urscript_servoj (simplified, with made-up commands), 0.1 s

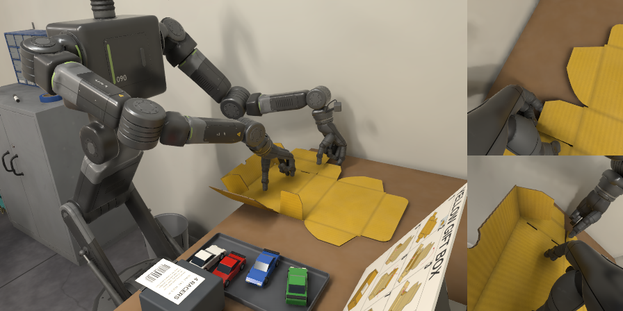R joints 67 -2 -98 64 72 -34 -12, 461 182 827, 13 1 -99, 19 98 4, 96, tips 15 -12 123, 23 103 125, 6 106 125, -10 40 67, -21 39 60. L joints 34 22 0 67 24 -84 47, 553 356 828, -8 -52 -85, -63 -64 45, 31, tips 15 -15 125, 14 -79 125, 6 -43 74, -10 -40 66, -21 -39 60. Torso joints 357. Base. Camera 970 -730 1390, -54 73 -41, 82 57 -5
right: servoj([1.1767, -0.0321, -1.7060, 1.1150, 1.2561, -0.6013, -0.2039])
right: rq_move(0)
right: set_thumb([0.015, -0.012, 0.123])
right: set_index([0.023, 0.103, 0.125])
right: set_middle([0.006, 0.106, 0.125])
right: set_ring([-0.010, 0.040, 0.067])
right: set_little([-0.021, 0.039, 0.060])
left: servoj([0.5850, 0.3886, 0.0006, 1.1736, 0.4108, -1.4667, 0.8139])
left: rq_move(172)
left: set_thumb([0.015, -0.015, 0.125])
left: set_index([0.014, -0.079, 0.125])
left: set_middle([0.006, -0.043, 0.074])
left: set_ring([-0.010, -0.040, 0.066])
left: set_little([-0.021, -0.039, 0.060])
set_torso([0.357])
set_base([0.000, 0.000, 0.0000])

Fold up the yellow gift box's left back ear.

right: servoj([1.1352, -0.0849, -1.6516, 0.9854, 1.3717, -0.6415, -0.4927])
right: set_thumb([0.015, -0.013, 0.123])
right: set_index([0.023, 0.105, 0.124])
right: set_middle([0.006, 0.107, 0.126])
right: set_ring([-0.010, 0.040, 0.066])
right: set_little([-0.021, 0.039, 0.059])
left: servoj([0.5951, 0.3879, -0.0311, 1.2060, 0.3938, -1.4939, 0.8032])
left: rq_move(169)
left: set_index([0.015, -0.081, 0.125])
left: set_middle([0.006, -0.044, 0.074])
set_base([0.000, 0.000, -0.0001])
